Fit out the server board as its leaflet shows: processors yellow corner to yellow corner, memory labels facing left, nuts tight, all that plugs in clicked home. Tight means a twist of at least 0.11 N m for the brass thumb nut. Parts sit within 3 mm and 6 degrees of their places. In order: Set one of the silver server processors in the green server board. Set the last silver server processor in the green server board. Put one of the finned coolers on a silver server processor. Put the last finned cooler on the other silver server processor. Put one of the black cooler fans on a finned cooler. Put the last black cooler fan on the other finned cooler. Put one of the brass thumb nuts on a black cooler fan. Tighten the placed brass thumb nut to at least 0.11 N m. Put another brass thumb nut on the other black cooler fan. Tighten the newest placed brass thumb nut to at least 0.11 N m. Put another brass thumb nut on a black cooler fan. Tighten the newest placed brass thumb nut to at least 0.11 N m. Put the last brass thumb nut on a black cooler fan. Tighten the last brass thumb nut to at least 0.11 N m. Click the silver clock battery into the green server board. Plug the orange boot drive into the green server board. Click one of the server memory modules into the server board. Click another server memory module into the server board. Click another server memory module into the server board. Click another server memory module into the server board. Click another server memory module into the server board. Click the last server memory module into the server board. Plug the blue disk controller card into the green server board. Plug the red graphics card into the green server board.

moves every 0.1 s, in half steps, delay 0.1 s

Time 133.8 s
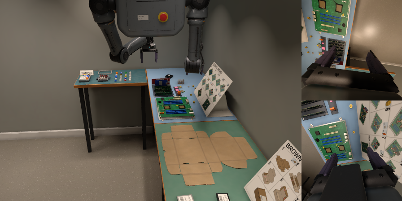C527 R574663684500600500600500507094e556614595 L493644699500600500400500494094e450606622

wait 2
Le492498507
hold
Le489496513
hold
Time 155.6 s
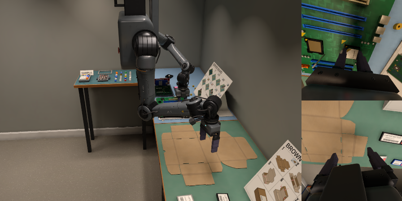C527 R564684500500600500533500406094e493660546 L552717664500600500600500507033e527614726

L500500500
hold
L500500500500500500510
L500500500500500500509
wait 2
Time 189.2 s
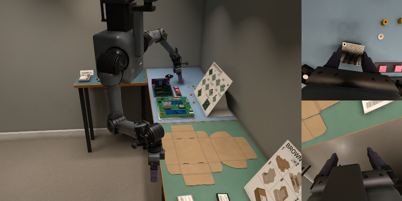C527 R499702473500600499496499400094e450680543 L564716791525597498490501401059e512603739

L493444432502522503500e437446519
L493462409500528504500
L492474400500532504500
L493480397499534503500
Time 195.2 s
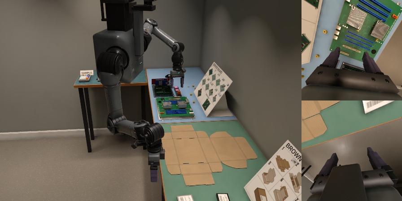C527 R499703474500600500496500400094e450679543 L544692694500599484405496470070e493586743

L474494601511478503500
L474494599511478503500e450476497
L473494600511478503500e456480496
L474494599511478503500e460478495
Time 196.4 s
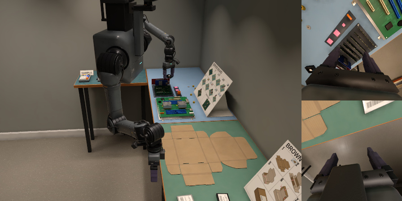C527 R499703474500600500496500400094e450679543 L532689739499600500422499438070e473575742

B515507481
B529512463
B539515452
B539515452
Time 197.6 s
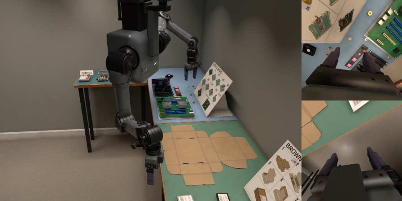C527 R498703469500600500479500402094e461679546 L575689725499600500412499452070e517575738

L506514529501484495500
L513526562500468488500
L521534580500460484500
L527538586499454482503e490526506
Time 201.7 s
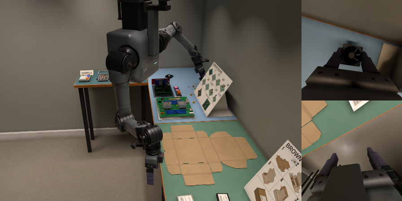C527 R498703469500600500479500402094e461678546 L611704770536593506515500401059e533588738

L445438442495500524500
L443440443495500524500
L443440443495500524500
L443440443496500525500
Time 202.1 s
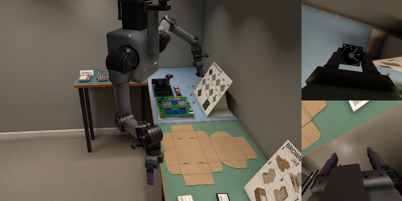C527 R498703469500600500479500402094e461678546 L600691759522597504515500401059e525581738

L445442442496500525500
L448446447495498524500
L459456457497498518500e486486496
L471470471498498513500e489492497
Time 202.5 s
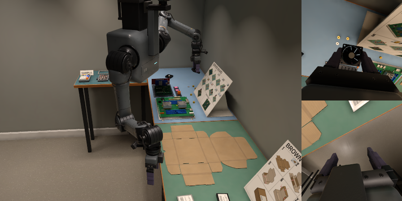C527 R498703469500600500479500402094e461678546 L589678747505600501514501401059e520573737

L484486484
hold
L500502500498500501500
hold
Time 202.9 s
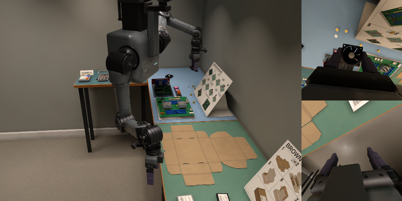C527 R498703469500600500479500402094e461679546 L584673743500600501515501401059e518571737

hold
B499500501
B497497508
B492491521
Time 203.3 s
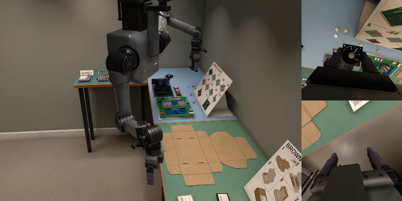C527 R498703469500600500479500402094e461679546 L584674743500600500515500401059e518571737

B487485535
B482480548
B479476558
B476473566
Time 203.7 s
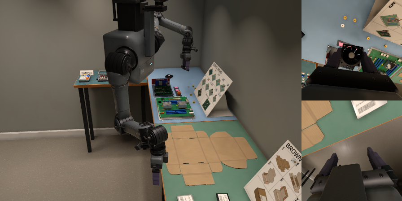C527 R504703469500600500489500401094e460679542 L563674750499600500525500403059e498571737

B475471570
B475470571
B476471569
B477473564
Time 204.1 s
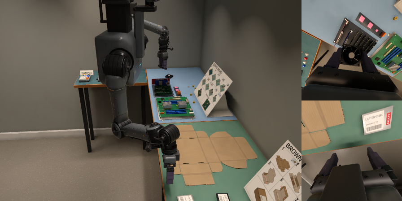C527 R517703471500600500510500401094e458679532 L515674758500600500545500410059e454571732

B480477555
B484482545
B488488532
B493493517
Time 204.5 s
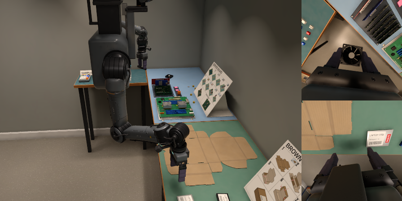C527 R527703474500600500528500404094e459679524 L472674756500600500560500420059e416571718

hold
L503500501
hold
hold
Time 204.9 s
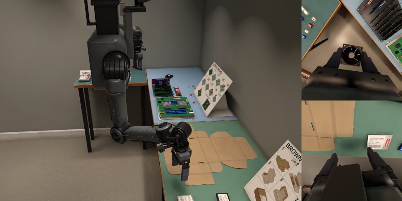C527 R528703475500600500530500405094e459679523 L469674755500600500562500421059e414571717

hold
hold
hold
L515492478497516499500
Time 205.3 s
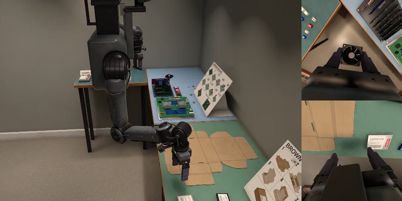C527 R528703475500600500530500405094e459679523 L469674755500600500562500421059e414571717

L529486451493532500500
L540494430490544499500
L547508419489552497500
L552512414488556495500
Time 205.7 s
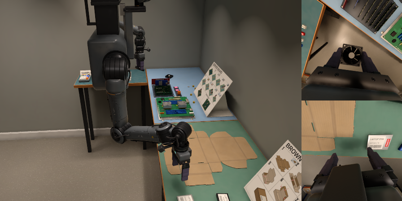C527 R528703475500600500530500405094e459679523 L475672743500600495539495408059e415570718

L552512411487558494500e522518515
L551512412488558491500e522524515
L552512414488556491500
L553514413488556491500
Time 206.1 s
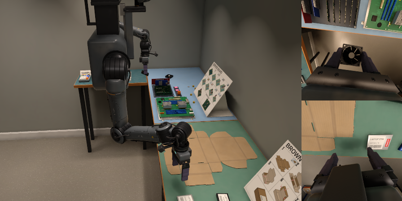C527 R528703475500600500530500405094e459679523 L487675724501599486495486401059e420574721

L553514413488556488500
L551512412487556486500
L549512413487554486500
L552512414489554485500
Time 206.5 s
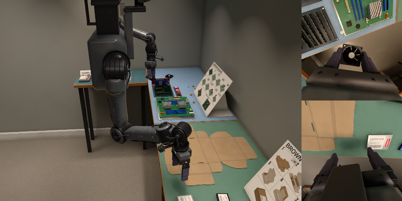C527 R528703475500600500530500405094e459679523 L498678705501597476453480414059e429579725

L553512413490556483500
L552512414489554481500
L551512412489554481500
L552510414489554481500
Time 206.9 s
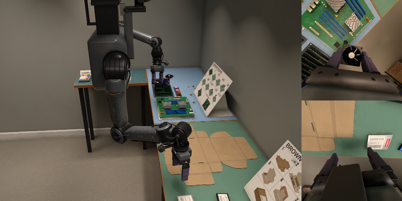C527 R528703475500600500530500405094e459679523 L510681685502595468419482443059e441588728

L552512414490552478500
L551518417490550478500
L545530423491546480500
L532554444494532485500
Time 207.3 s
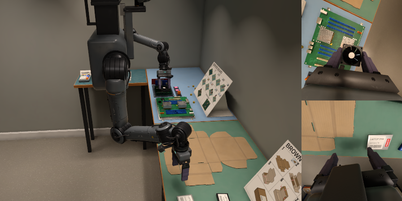C527 R528703475500600500530500405094e459679523 L522686664502591459401495485059e459603727

L517574469497518490500
L506564490e519522493
L500542500
L502522503
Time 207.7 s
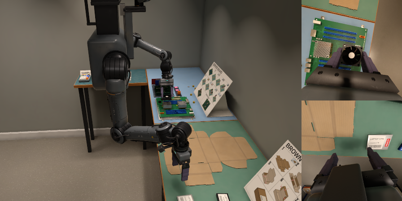C527 R528703475500600500530500405094e459679523 L525698660502590457400499493059e464609726

L500512500
hold
L498502501
hold
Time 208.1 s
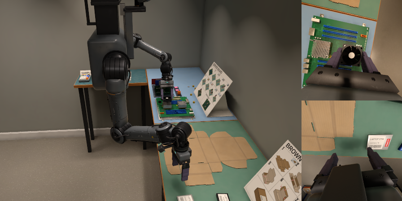C527 R528703475500600500530500405094e459679523 L525701660503590457400500493059e464610726

hold
L500516500
L500532500497500499500
L501534497
L500528500
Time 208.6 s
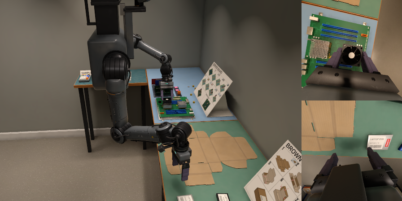C527 R528703475500600500530500405094e459679523 L525704660503590456400499493059e465611725

L500516500
L500506500
hold
hold
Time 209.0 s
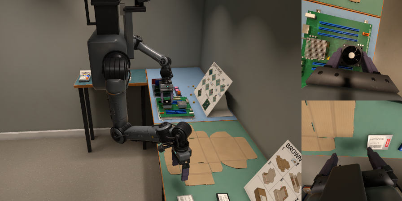C527 R528703475500600500530500405094e459679523 L525708660503590456400500493059e465613725

L500500500500500500511
hold
hold
hold
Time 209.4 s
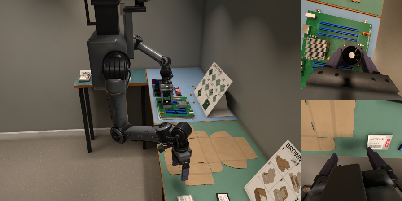C527 R528703475500600500530500405094e459679523 L525708660503590457400500493060e465613725

L500500500
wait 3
L498468504501500502500
L492440514502496503500
L475440540507484508500
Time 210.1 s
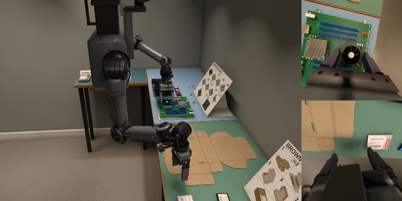C527 R528703474500600500530500405094e459679523 L524705660502590457400499493070e465612725

L456454563510474513500
L447464575511468515500
L447470580513466514500
L447470580513466514500
